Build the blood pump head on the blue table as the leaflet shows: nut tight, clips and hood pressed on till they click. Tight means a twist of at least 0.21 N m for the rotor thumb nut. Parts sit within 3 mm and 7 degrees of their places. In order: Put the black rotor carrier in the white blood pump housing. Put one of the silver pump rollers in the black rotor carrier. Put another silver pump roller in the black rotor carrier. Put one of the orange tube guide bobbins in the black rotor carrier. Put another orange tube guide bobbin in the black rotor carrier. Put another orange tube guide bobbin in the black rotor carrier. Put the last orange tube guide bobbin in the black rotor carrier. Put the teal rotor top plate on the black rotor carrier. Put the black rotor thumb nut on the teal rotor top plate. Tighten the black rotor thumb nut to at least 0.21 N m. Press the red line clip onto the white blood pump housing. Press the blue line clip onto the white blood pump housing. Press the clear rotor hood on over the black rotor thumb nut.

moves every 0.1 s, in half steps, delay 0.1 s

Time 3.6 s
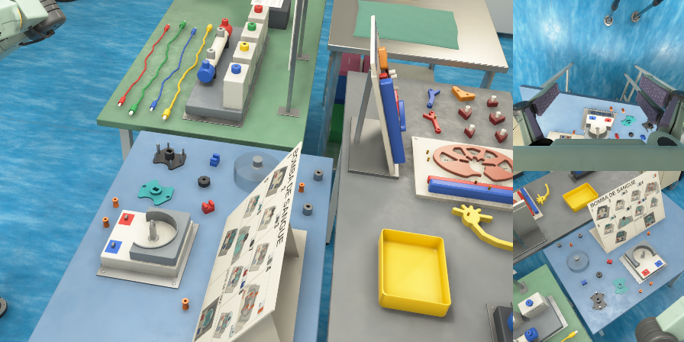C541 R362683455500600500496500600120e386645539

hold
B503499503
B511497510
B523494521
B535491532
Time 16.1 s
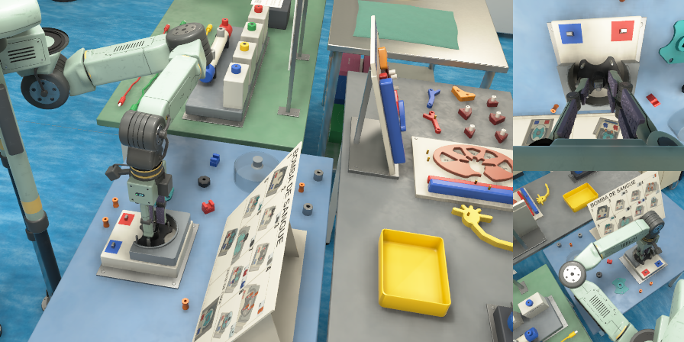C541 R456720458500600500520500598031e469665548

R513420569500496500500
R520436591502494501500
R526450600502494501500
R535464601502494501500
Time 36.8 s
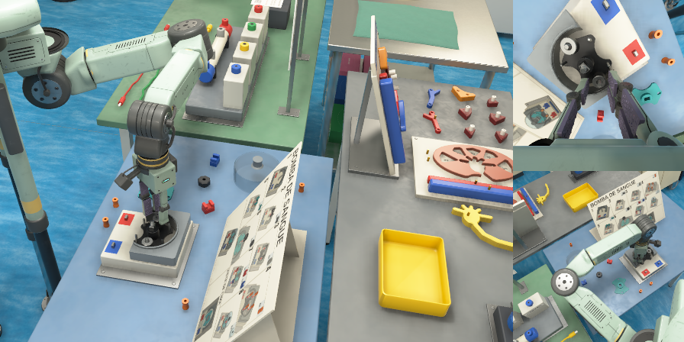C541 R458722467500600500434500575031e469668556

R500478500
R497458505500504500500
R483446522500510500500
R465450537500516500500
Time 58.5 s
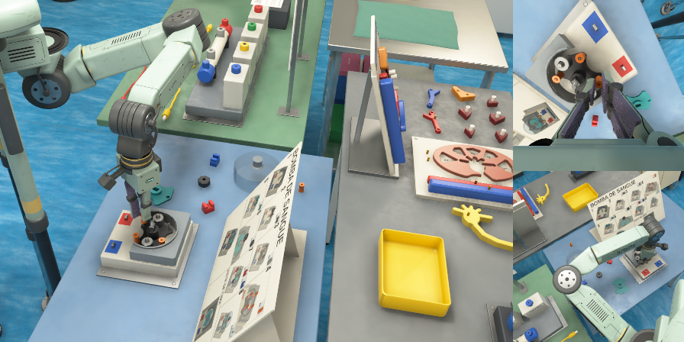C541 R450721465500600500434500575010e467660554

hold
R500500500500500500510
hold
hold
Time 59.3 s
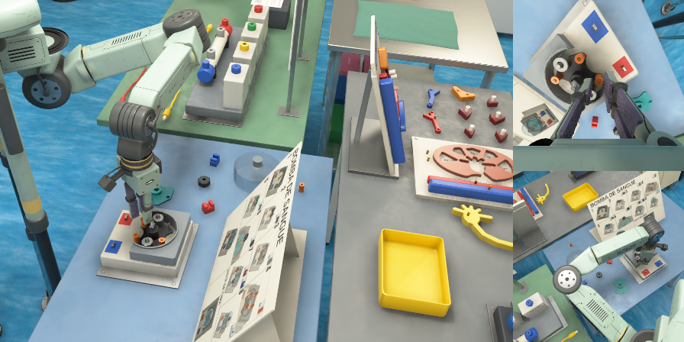C541 R450722465500600500434500575020e467661554

R516462545500484500500
R527470577500476500500
R540478598499470502500
R549484601500468500500
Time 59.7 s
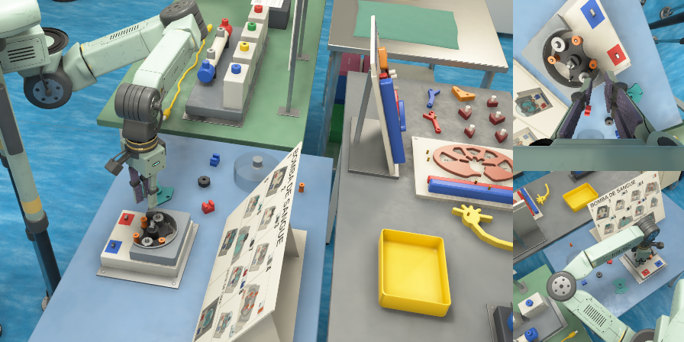C541 R453715474500600500426500567020e464657564

R559490598502468501500
R567494594502468501500
R576496588502468501500
R583498584500466500500
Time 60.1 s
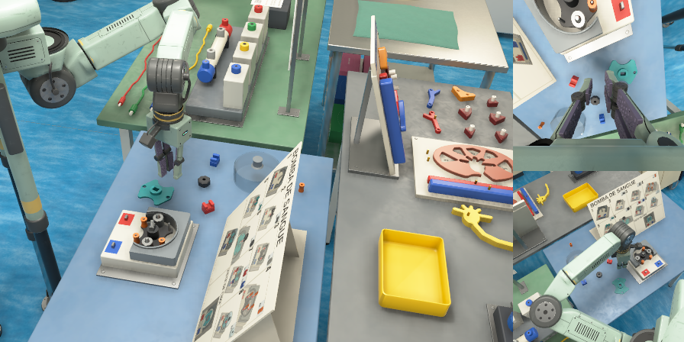C541 R465712494500600500413500549020e456658584

R589502572500466500500
R597504564503466499500
R604506554503468499500
R607506546501468498500
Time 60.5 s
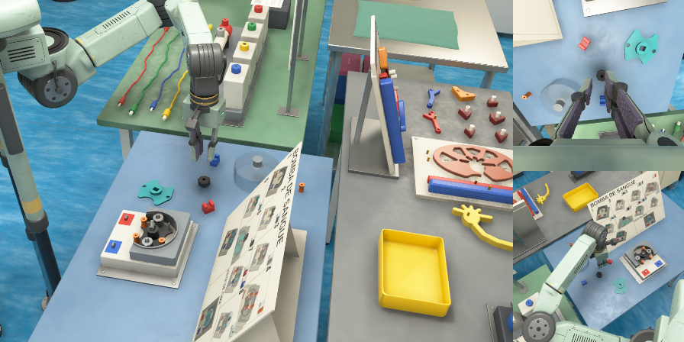C541 R483713509499600499404499527020e451660594

R610510534501468498500
R612512523501466498500
R616516511501466498500
R614518503501468498500
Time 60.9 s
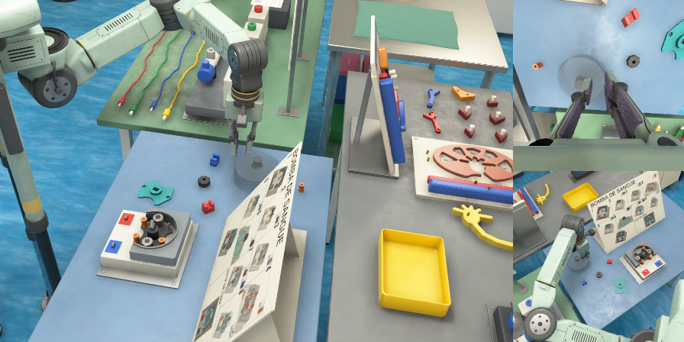C541 R505714517499600500400499504020e454662590

R614522493499468497500
R614528486501466496500
R602540478502468497500
R590548474502470497500
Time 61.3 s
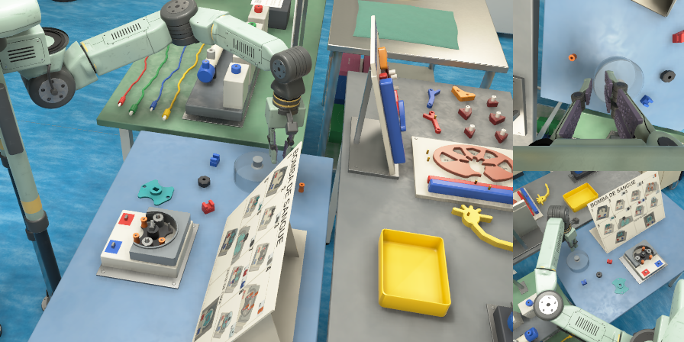C541 R529719517499600499402498480020e462666577

R562552477499478497500
R532546485499486497500
R510530492
hold
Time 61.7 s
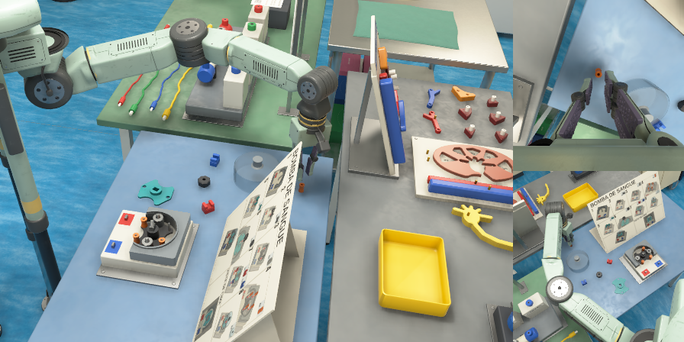C541 R542728513499600500407498464020e468673565

R501502498
hold
hold
hold
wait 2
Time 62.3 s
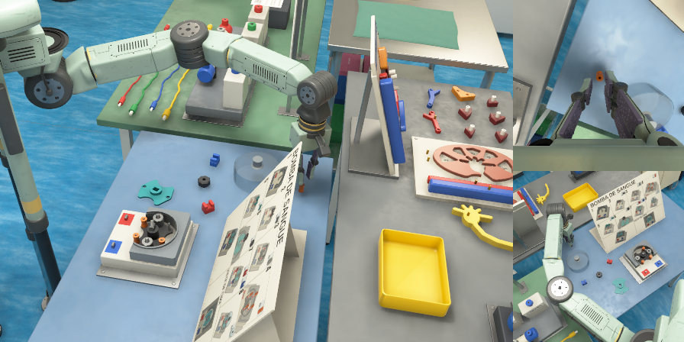C541 R542730513500600500407499464020e468673565

hold
R498514496
R497526493
R499532494
R499526497
R500516500
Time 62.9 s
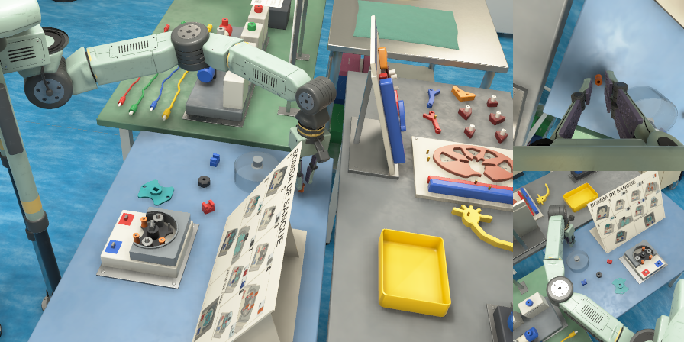C541 R542734512500600500407500464020e469675565

R500506500
hold
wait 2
R500500500500500500479
hold
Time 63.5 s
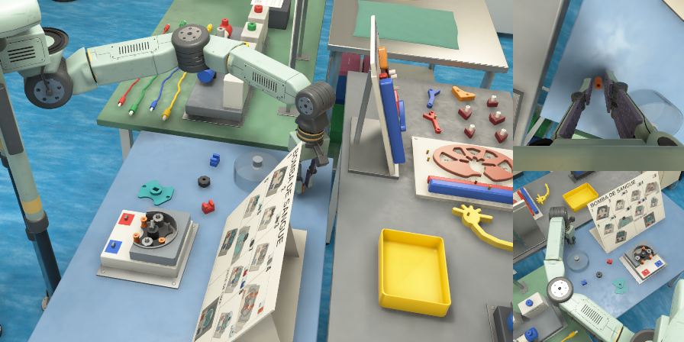C541 R542736512500600500407499464020e469676565

hold
hold
hold
hold
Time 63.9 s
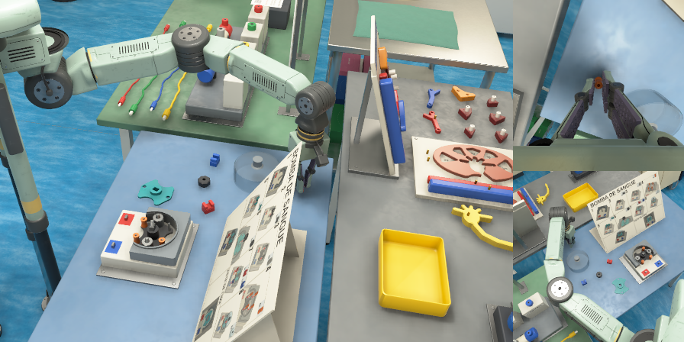C541 R542736512500600500407500464012e469676565

R500496500
R499478502500496500500
R494454501500492500500
R478430500500482500500
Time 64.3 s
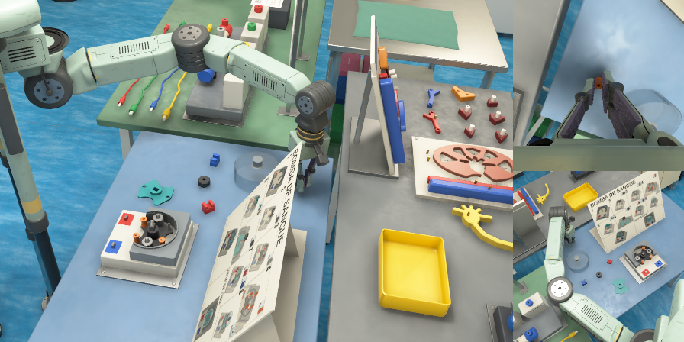C541 R542735512499600500407499463011e469675565

R455416498500472500500
R432422497500466500500
R414436492502464501500
R402452484501462503500
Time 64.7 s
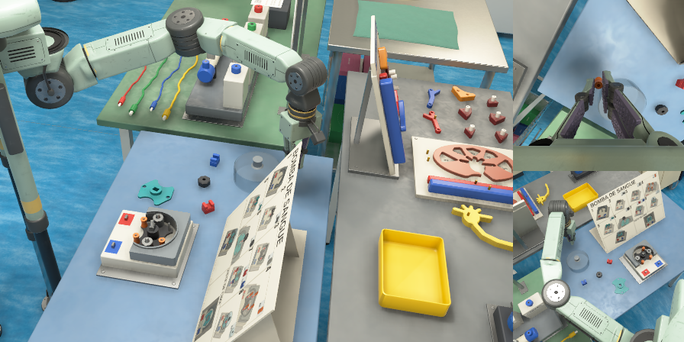C541 R534719512501600500415501447011e465666571

R395462477501462503500
R393472468499462502500
R393480461501464503500e483486522
R397486452499464504500e495504511
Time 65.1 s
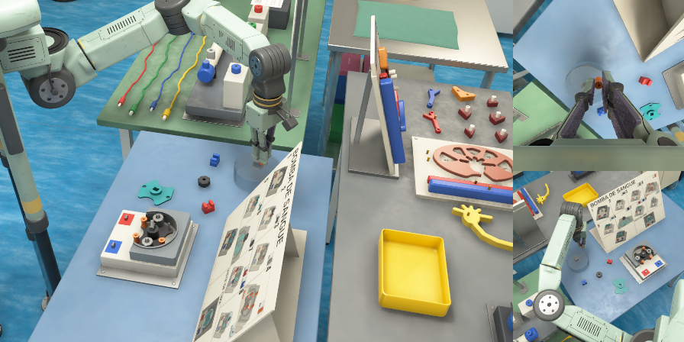C541 R513711508501600500432501427011e458657579

R402490445498464503500e500502500
R405494437499464502500e511508488
R408496432499464502500e515504474
R414502427501464503500e517498461
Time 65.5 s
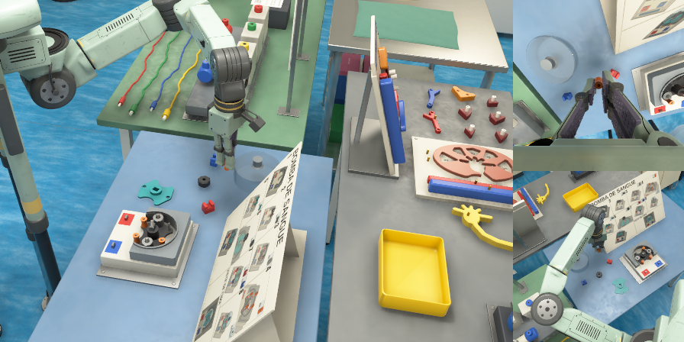C541 R492708497501600500453500412011e458657580

R417504419501464503500e524506446
R424508412499464502500e527508436
R433512411499464502500e522500428
R440516411500464500500e525512420
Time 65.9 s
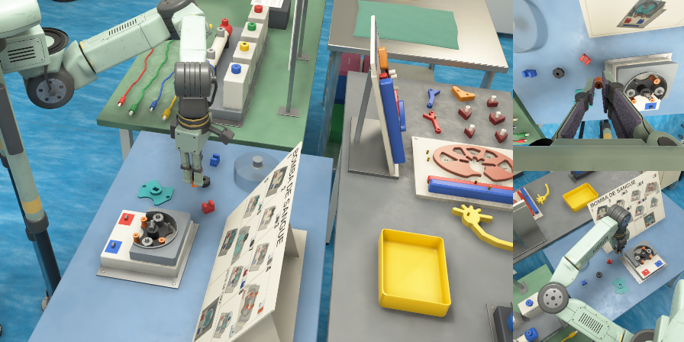C541 R475709481500600500477500403011e462657570

R448522413500466500500e525520420
R468530437497474501500
R485532465497484501500
R496522488
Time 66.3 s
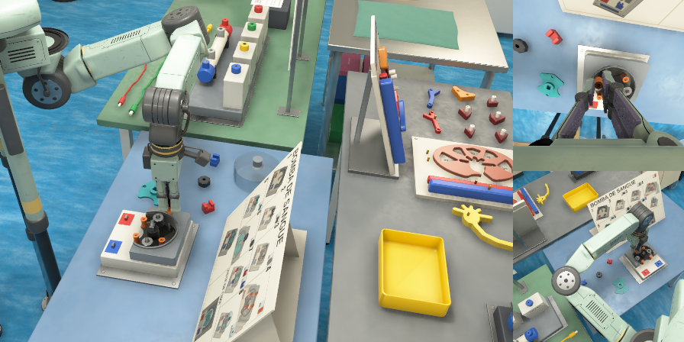C541 R465714464500600501500501400011e466660554

R499510497
R500502500500500500500
hold
hold
